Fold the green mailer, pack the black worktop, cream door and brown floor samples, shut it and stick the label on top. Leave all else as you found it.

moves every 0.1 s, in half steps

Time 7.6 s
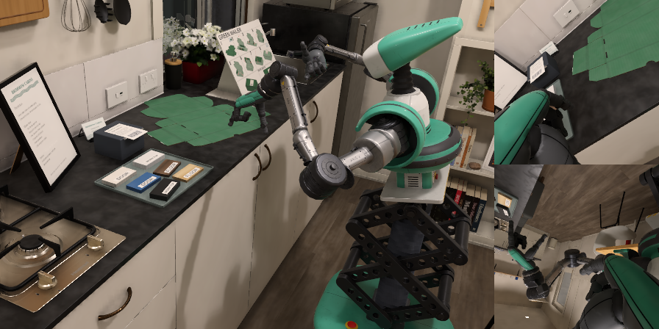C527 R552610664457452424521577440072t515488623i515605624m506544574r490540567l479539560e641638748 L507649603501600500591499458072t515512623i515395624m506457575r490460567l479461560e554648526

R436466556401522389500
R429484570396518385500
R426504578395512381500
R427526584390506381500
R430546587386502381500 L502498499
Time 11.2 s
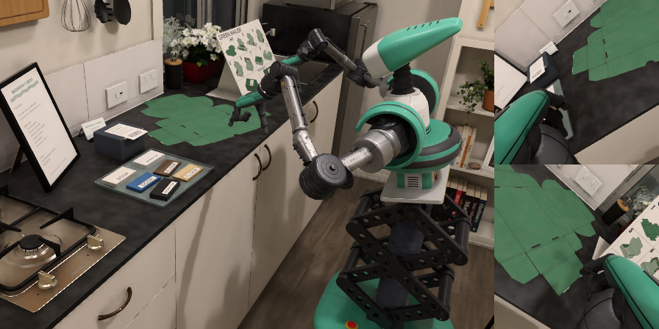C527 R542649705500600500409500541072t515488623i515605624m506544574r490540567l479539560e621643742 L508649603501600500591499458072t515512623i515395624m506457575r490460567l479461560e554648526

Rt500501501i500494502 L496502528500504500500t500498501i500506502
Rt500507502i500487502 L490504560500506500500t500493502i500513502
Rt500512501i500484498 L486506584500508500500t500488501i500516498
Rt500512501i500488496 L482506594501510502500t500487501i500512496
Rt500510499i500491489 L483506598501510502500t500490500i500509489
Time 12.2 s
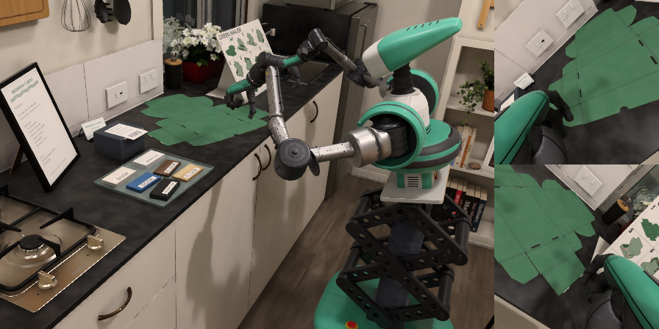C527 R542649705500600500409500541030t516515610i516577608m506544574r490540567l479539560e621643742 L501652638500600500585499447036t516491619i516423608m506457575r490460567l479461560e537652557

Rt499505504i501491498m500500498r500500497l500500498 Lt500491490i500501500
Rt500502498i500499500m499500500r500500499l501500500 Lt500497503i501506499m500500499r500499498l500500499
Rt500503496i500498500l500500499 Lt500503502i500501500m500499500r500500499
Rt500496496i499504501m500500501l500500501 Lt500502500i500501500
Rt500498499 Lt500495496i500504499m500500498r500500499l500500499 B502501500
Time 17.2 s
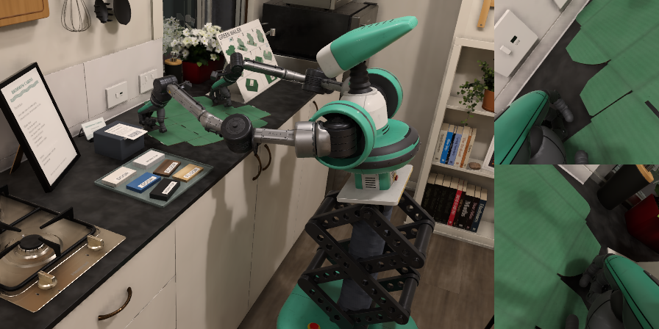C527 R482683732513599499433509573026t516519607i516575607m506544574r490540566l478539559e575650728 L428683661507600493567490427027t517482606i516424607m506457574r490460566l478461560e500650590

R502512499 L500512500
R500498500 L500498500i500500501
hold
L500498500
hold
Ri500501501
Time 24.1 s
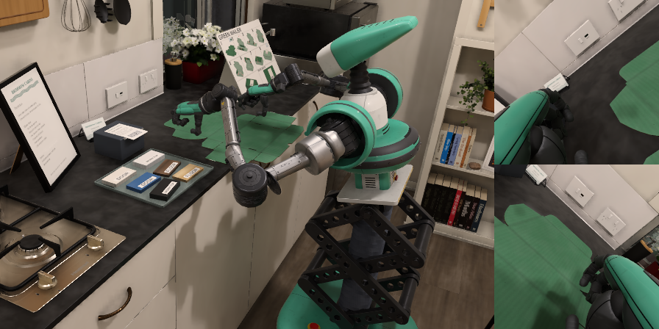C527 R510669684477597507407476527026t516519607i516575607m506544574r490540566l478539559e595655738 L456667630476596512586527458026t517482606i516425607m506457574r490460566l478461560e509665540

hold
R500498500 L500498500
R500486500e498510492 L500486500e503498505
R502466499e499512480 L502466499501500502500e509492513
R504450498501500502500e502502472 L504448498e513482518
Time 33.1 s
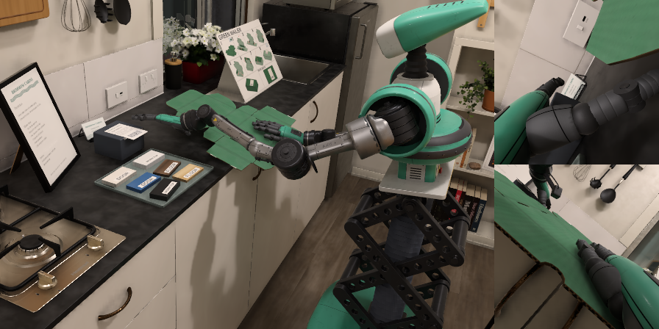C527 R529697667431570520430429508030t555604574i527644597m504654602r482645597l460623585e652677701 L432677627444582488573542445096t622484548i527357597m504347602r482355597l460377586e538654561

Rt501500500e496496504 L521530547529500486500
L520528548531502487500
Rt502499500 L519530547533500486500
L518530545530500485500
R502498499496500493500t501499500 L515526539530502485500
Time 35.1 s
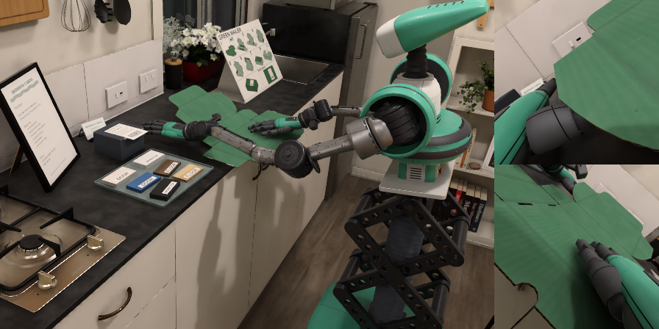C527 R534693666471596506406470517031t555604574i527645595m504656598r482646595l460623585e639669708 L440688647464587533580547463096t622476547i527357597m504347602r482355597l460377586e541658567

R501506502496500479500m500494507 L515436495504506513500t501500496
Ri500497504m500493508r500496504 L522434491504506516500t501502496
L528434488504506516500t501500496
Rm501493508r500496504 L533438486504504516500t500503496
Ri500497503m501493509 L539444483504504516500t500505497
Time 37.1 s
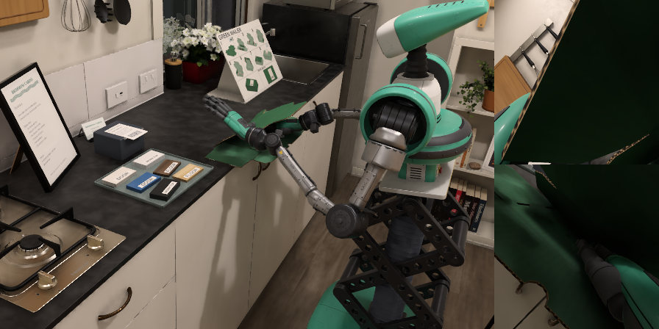C527 R533694665464593507408464517029t555604574i527643598m505653603r482644599l460623585e641670708 L482662626423550538539586467096t623483542i527357597m504347602r482355597l460377586e577687535

Rm500494506r500499501 Lt500495498
Ri500499501 L498504501t500494499
Lt500494499
Rm499494507 L497500504t500495500
Ri499499501 L478486513500504496500t500496502
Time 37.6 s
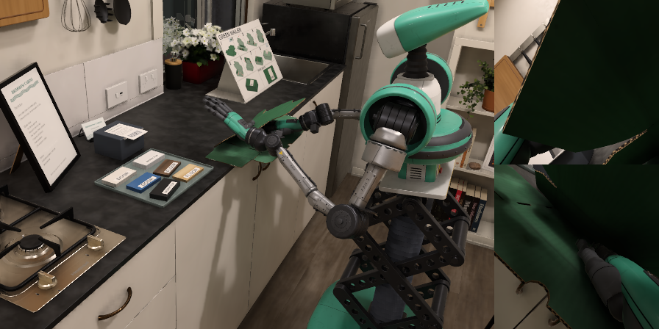C527 R533694665465593507408464517029t555604574i527643597m505653602r482644598l460623585e641670708 L482662626423551538539586466096t622473541i527357597m504347602r482355597l460377586e577687535

Rr500499502 L453470526499506489500t499498505
Rm499494506 L430468535497506481500t499503508
Ri500499501r500499501 L420478542497504475500t498511510
Rr500499501 L416492542497504472500t498515508e410438534
L416508542497502472500t498517504e422440541
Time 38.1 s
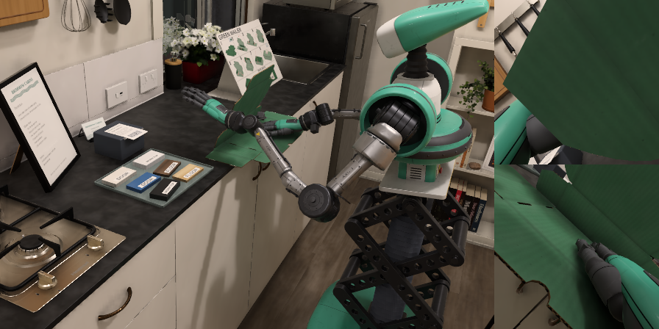C527 R533694665465593507408464517029t555604574i526643597m504653602r482645598l460623585e641670708 L468657634433562540550578463096t621477551i527357597m504347602r482355597l460377586e555674540

Rm500494507 L417524539497500472500t500511496e440448550
L422534536498500474500t501503495
Ri500499502r500499501 L432534516499500480500t501499497
Rm500494506 L441528489498498487500t501496498
Rm499493507 L446516453499498494500t501496499
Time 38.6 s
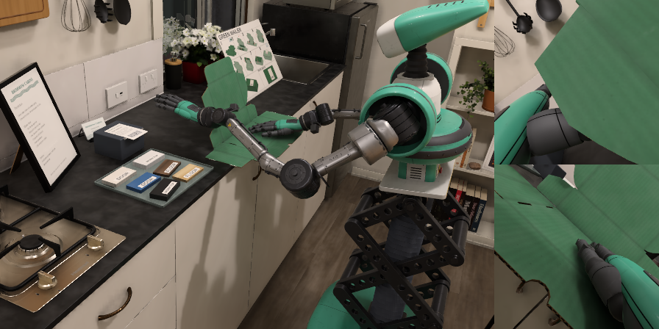C527 R534694665465593507408464517030t555604574i527644597m505654602r482645597l460623585e641670708 L449665641448576539565565461096t621488549i527357597m504347602r482355597l460377586e543663550

R499506503 L446506426501500497500
R499488503 L458494411
R497464504497500495500i500498502 L478486410
R491446504498490492500i500500499 L519470421499500498500
R484438508499478489500m500501499r500501499e469458527 L558460433498498496500
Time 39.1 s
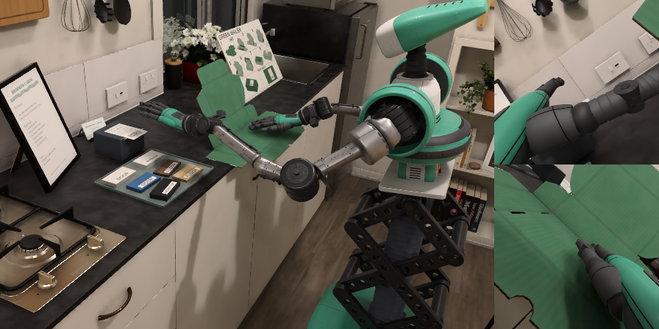C527 R533688666467594506407467515026t555604574i527642599m504647608r482644598l460623585e639668709 L440664620450577538567563461096t622485548i527357597m504347602r482355597l460377586e543657535

R480438510501472488500m501505495 L588460448493496490500
R478442511500470487500i500501499m501506494 L598468458488494484500e523478426
R478444511500468487500 L601474465482494478500
R477446512500468487500 L603478469480492474500
R479446511500470487500 L605478473480492474500
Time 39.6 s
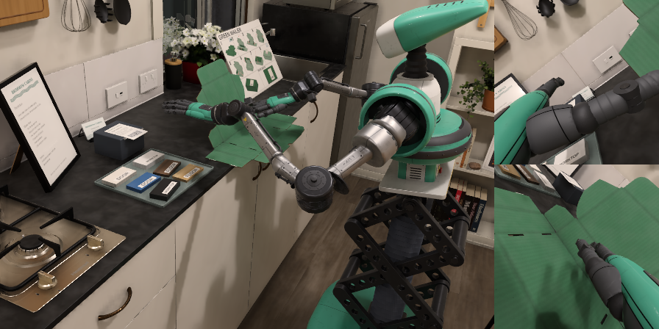C527 R528674668477597500403477491029t555604574i527643597m505653602r482645597l460623585e630656715 L463656609457586529575551459096t622485548i527357597m504347602r482355597l460377586e549652517

R479446511501470488500 L602480472480492474500
R481450507499472489500 L592482474483492475500
R485460505500478491500 L578484477485494478500
R491476504500488496500 L547490486488496486500
L518496496
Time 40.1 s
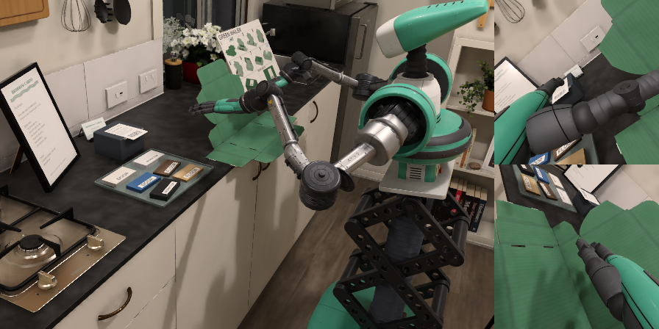C527 R523662670487599496406486468029t555604574i527643597m505653602r482645597l460623585e622649715 L486652601473596513586530458096t622485548i527357597m504347602r482355597l460377586e550646511

hold
R500500500500500500500
hold
hold
Rt509494503i498496505m499494505r500499501
Rt522470519i494486515m499461522r501479516l501494506
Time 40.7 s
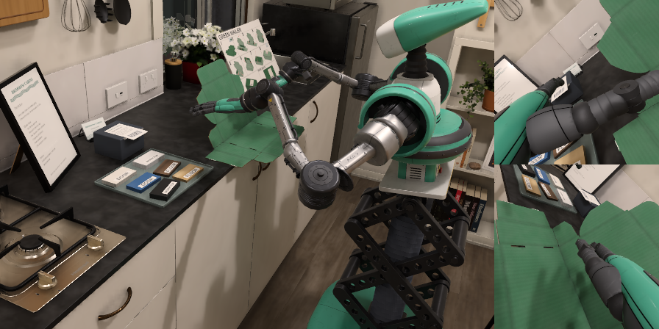C527 R523662670487599496406486467029t556604574i527643597m505653602r482645597l460623585e622649715 L487652601475596512587527458096t622485548i527357597m504347602r482355597l460377586e549646512

Rt516440537i491474522m500413512r504433521l505463519
Rt485416546i491472520m502403475r507403490l515427504
Rt446412533i494475513m502432455r506420455l517426473
Rt448439515m502474462l508454460
Rt465468501m501495486l505487469
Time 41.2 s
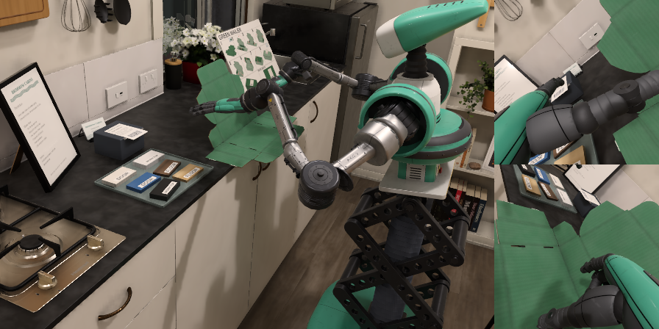C527 R523662670487599496406486468060t532501626i515607623m506545582r490541576l475539573e622649715 L487652601475596512587527458096t622485548i527357597m504347602r482355597l460377586e549646512

Rt488487497m500498493r500499493l504500488
Rt492495498i500500501m500500495r500500495l502500495 Ll500500499
Lt499502505i499502503m500502502
Lt486514530i495510511m499524518r500511510l500502502
Rt498499500 Lt462524553i492519518m499577519r502553523l502521515
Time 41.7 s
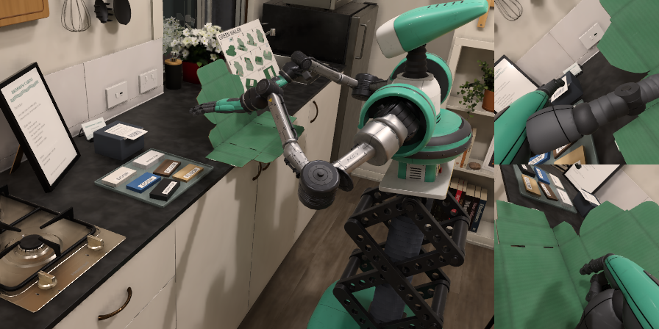C527 R523662670487599496406486468071t516488623i515606623m506544574r490540567l479539560e622649715 L487652601475596512587527458096t619489557i525359600m504352607r482357600l460378585e549646512

Lt434525561i491528521m501602484r506593501l512564514
Lt409514546i493527517m503581455r507589461l517579483
Li496520510m502535454r505552450l514559460
Ll510522464
hold
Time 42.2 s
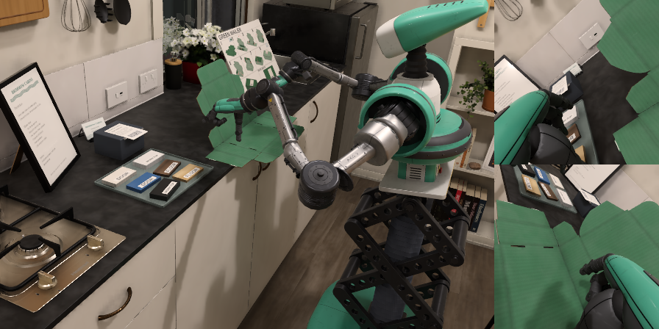C527 R523662670487599496406486468072t515488623i515606624m506544574r490540566l479539560e622649715 L487652601475596512587527458074t523513623i515392623m506456578r490460574l477461570e549646512

Lt495500500m500500498r500500495l501500495
Lr500500498l501500498
Lr500500498l500500498
R498502501500494500500t500510502i500489502 L512502510499500498500t499495501i500510502r500499498l500500498
R495508503501484497500t500515502i500484501 L533510531499500494500t500490501i500516501
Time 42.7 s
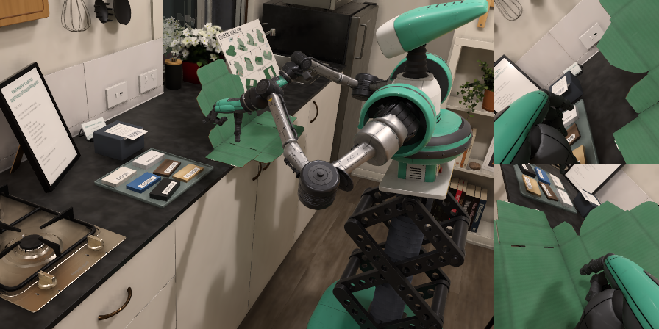C527 R523662670487599496407486466069t515489623i515604624m506544574r490540566l479539560e622649715 L488652602476596511587527458070t515511623i515396624m506456574r490460567l479461561e549647512

R491514504504474494500t500515500i500484497 L555520553497500490500t500489501i500516497
R489518505505466493500t500511495i500488490 L570526568494502487500t500489500i500512491
R489520505505462493500t500509489i501488483 L575528574493502486500t500489495i501511484
R488520508504462494500t501511483i501489486 L578526575492500484500t500488487i501510486e470522580
R487518506504462494500t501509487i500497493 L580528572493500486500t500488483i500503492
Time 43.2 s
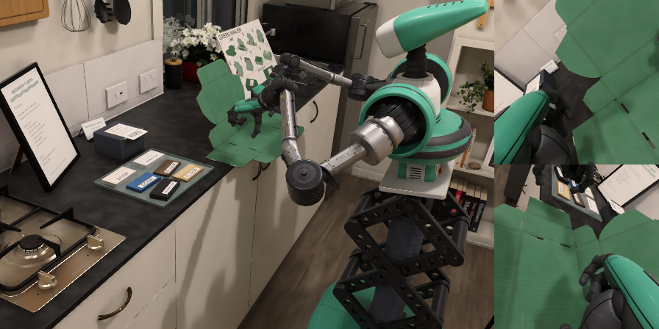C527 R521666671493600497418493443037t515509618i516579612m506544574r490540566l479539560e616648712 L504658616485599508589517457041t516494622i516420613m506456574r490459566l478461560e543653528

R490518507505462493500t500505492i500497498 L582532566496500491500t500491486i500502497
R489518505506464495500t500504497i500498500 L584538557t499496500i500504499
R491518504504466496500t499501500i500498499 L588542541502500504500t499501501i500501499
R493518504503474496500t500505499i501494498m500500498r500500498l500500498 L590546529504502509500t500499499i500502500
R496518502503486496500t500502500i500499500m501500500r501500500l500500499 L591548522506502513500t501493495i501505498m500500498r500500498l501499498
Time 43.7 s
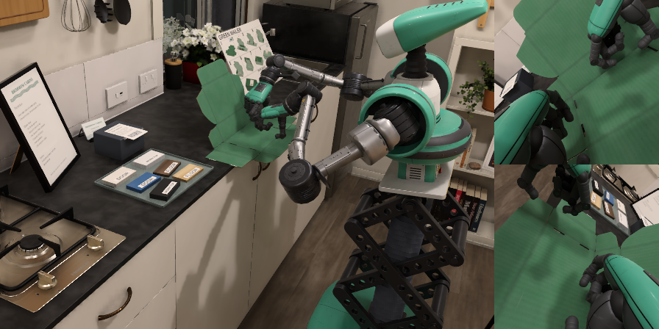C527 R518671673499600499440499420027t516517607i516575607m506544574r490540566l479539560e608647708 L526668631488599506589513457030t515485611i516424607m506456574r490459566l478461560e543661541

R498520501t501504499i501497500m500500499r500500499 L577554515508500516500t501498497i500500501m501500500r500501500l501500500
R500518500500498500500t501500500i500502501m500500501r500500501l500500501 L554558509512500523500t500499499i500501500e523524484
R500516500 L530558503513500527500t500502500i499496501m500500501r500500501e521516470
R500516500 L515552499512500525500e522512467
R500516500 L506540499510502520500t500501500
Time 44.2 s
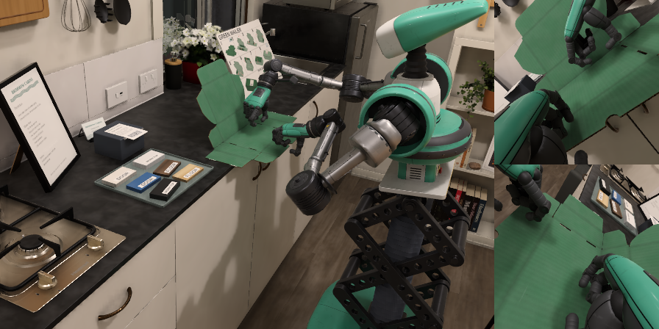C527 R518677674500600500444500417024t517520607i517574607m506544574r490540566l478539559e608648707 L540683634468593516584536459027t516482607i516424607m506456574r490460566l479461560e549667537

R500514500 L502520499
R502516499
R500516500
R500514500
hold
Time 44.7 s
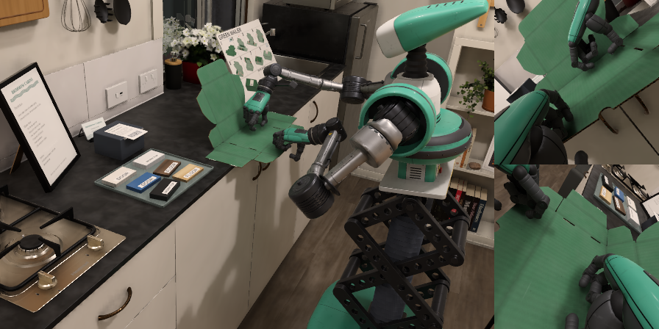C527 R518681674500600500444500417024t517520607i517574607m506544574r490540566l478539560e609649706 L540685634464591518582540459027t516482607i516423607m506456574r490460566l479461560e550668535

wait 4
R502498499
hold
hold
hold
R500502500
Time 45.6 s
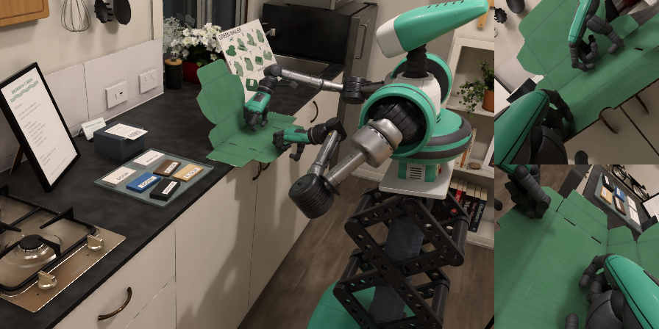C527 R518681673500600500444500417024t517520607i517574607m506544574r490540566l478539560e609650706 L540685634464592518582540459027t516482607i516423607m506456574r490460566l479461560e550668535

R500506500
R500512500
R500514500
R500514500
R502514499
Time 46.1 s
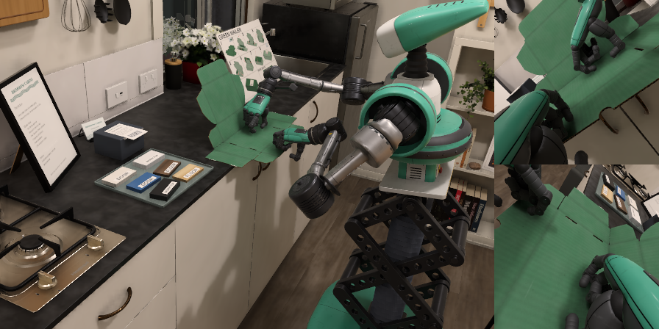C527 R518683673500600500444500417024t517520606i517573606m506544574r490540566l478539560e609650706 L540685634464591518582540459027t516482607i516423607m506456574r490460566l479461560e550668535

R502516499i499501501
R500518500
R500520500i499501502
hold
Ri499502503
Rt500499501
hold
L491500504
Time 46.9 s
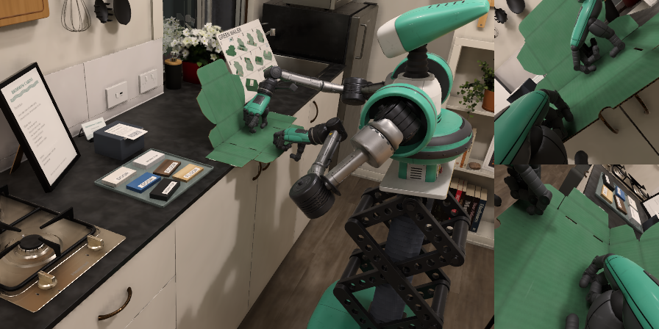C527 R518683673499600500444499417024t516519606i517573606m506544574r490540566l478539560e609651706 L540685634464591518582540459027t516482607i516423607m506456574r490460566l479461560e550668535

R501522502i499503503 L477498512
Ri499503504 L464494518
Ri499504504 L459494520
Rt500500501 L464490518
L475478512
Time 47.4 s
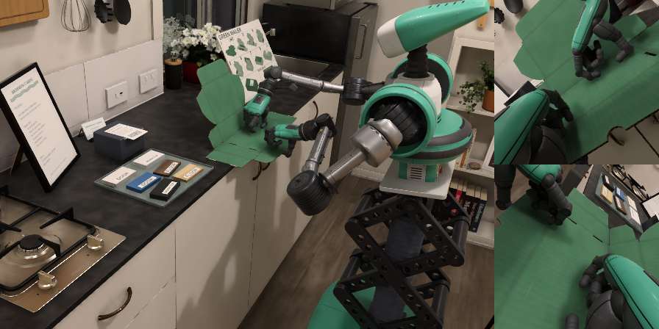C527 R518683673499600500444499417024t516519606i517573607m506544574r490540566l478539560e609651706 L532684638464592518582540459028t516483607i516423607m506456574r490460566l479461560e549667537

Ri499505504 L484468508
L489462505e484486512
L486460507
Ri499505504 L482460509t499498498
L477462512498498496500
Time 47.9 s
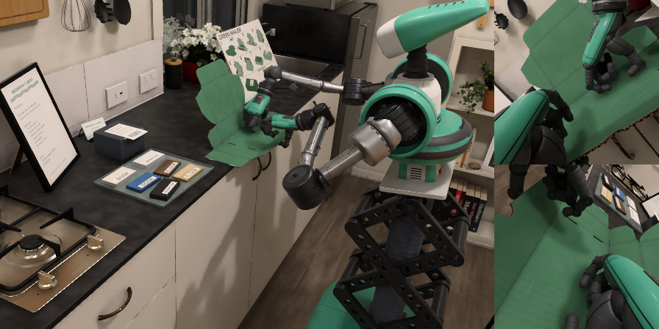C527 R518683673499600499444499417024t517520606i517573607m506544574r490540566l478539560e609651706 L529675639464592518582540459029t515484608i516423607m506456574r490460566l479461560e545664540

Ri498506504 L471466514497498495500t500497497
R503524501i498506505 L468470516
L466476517
L464482518499500498500t501498498
Rt499499501 L462490519
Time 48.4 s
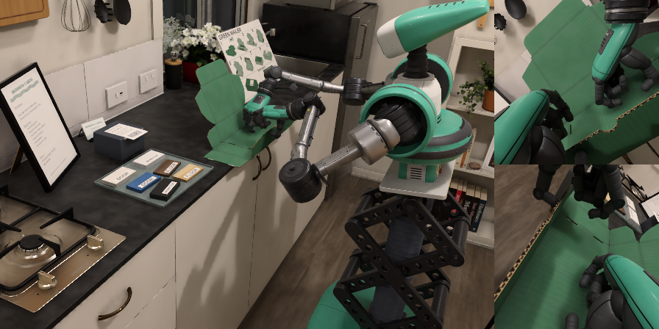C527 R518683673499600499444498417023t517520606i516574607m506544574r490540566l478539560e609651706 L521669643466593516583538459028t516483607i516423607m506456574r490460566l479461560e543662544

Ri498506504 L461496520t500498498
L461504520t500498498e493490508
Ri498507504 L461510520
Rt499498501 L461516517
Ri498507505 L476514510
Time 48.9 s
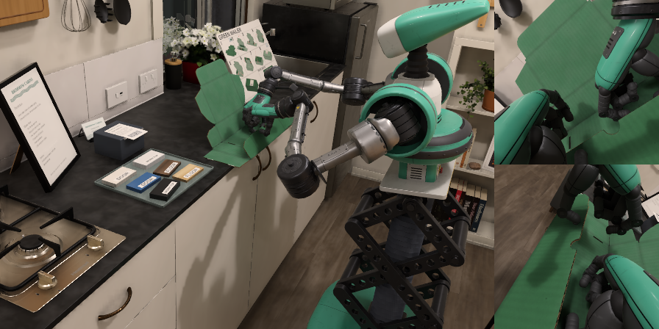C527 R518683673498600499443498418023t516520606i516574607m506544574r490540566l478539560e609651706 L513671647466593516583537459026t517481606i516423607m506456574r490460566l479461560e541660547

Rt500498501 L501500497t499500499
L521490488t499501499
Rt500498501 L531490482t499501500
L535498480t499502500
L538506481
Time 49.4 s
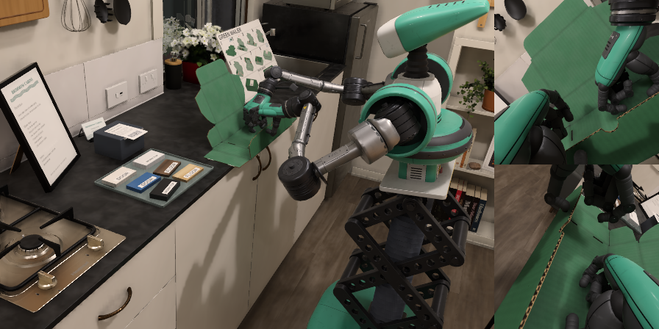C527 R518683673498600499444498417024t516520607i516574607m506544574r490540566l478539560e609651706 L519669644466593517583538459026t516481606i516423607m506456574r490460566l479461560e542661546

Rt501497501 L536512482
L534518483t500502500
L527518487e505504487
Lt500501500
Rt501498500i498508504
